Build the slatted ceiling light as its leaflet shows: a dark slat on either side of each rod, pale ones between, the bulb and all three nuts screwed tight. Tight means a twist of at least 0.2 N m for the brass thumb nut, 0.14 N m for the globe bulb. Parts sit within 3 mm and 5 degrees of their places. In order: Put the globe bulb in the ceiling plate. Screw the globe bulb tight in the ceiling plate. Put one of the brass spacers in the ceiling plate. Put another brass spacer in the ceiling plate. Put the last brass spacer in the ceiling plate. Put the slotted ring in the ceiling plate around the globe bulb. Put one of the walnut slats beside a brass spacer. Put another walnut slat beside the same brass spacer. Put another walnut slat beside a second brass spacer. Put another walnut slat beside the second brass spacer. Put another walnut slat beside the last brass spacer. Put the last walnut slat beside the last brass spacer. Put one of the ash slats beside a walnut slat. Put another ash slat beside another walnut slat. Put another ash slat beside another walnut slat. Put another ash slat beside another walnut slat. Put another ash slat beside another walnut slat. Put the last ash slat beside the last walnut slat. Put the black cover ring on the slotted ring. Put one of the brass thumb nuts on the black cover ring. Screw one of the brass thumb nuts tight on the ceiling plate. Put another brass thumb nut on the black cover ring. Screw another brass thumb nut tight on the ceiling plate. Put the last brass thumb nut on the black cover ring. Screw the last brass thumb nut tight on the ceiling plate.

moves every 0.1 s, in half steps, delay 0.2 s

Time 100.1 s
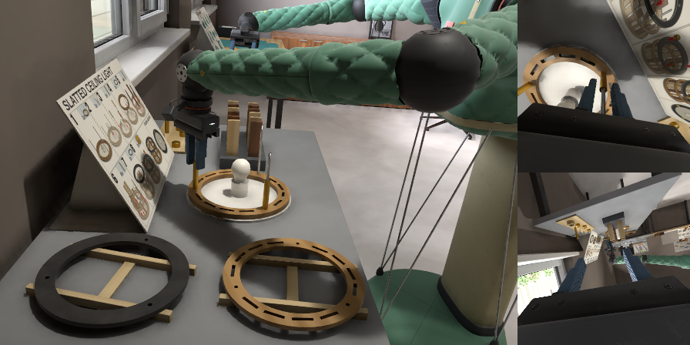C524 R487573683492542410600499490066e615526757 L469605491500600500432500573026e565527410

L502396501e490458505
L501392504e489456507
L493402519e478464520
L486422544e460476539
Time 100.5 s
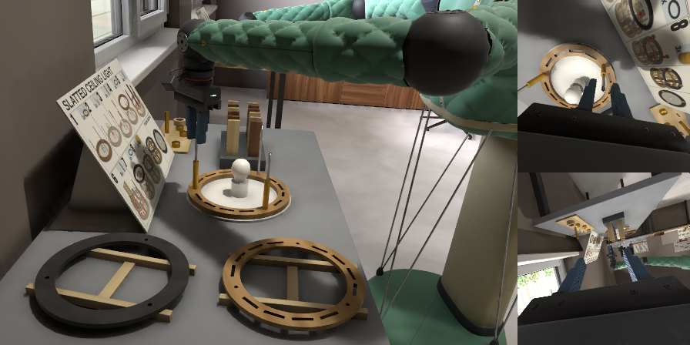C524 R487573683492542410600499490066e615526757 L469588491500600500432500573026e565521409

L476448572e442482560
L469474591
L466492600
L467504603
